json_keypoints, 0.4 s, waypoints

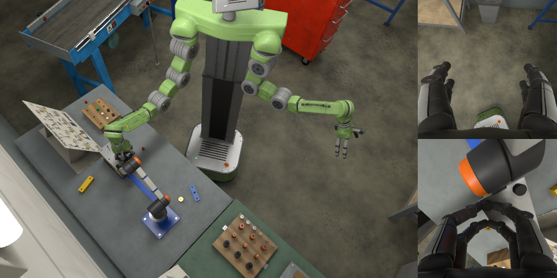R 555 -409 135, -1 1 -100, 53 -85 -1, 11, tips 19 -13 146, 18 14 146, -18 6 143, -18 -5 143. L 269 719 261, 17 47 -87, 91 -42 -5, 126, tips 18 74 147, 18 -74 147, -18 -74 147, -18 74 147. Base. Camera 1137 137 1505, -50 -9 -86, -23 97 4
{"right": {"points": [556.3, -410.2, 255.1, 546.9, -396.0, 135.3, 563.6, -422.6, 135.0], "thumb": [18.6, -13.3, 146.2], "index": [18.4, 14.2, 146.0], "middle": [-18.4, 5.7, 143.1], "ring": [-18.4, -5.0, 143.3]}, "left": {"points": [249.3, 662.1, 364.9, 335.6, 688.2, 257.2, 203.0, 749.0, 264.7], "thumb": [18.4, 74.0, 146.6], "index": [18.4, -74.0, 146.6], "middle": [-18.4, -74.0, 146.6], "ring": [-18.4, 74.0, 146.6]}, "base": [0.0, 0.0, 0.000]}

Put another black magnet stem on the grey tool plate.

{"right": {"points": [555.6, -411.1, 256.6, 545.0, -395.1, 136.9, 563.9, -425.2, 136.4], "thumb": [18.6, -15.9, 146.3], "index": [18.4, 16.6, 146.1], "middle": [-18.4, 8.2, 143.3], "ring": [-18.4, -7.6, 143.5]}, "left": {"points": [249.2, 662.3, 364.9, 335.6, 688.3, 257.2, 203.0, 749.1, 264.6], "index": [18.4, -74.1, 146.5], "middle": [-18.4, -74.1, 146.5]}}
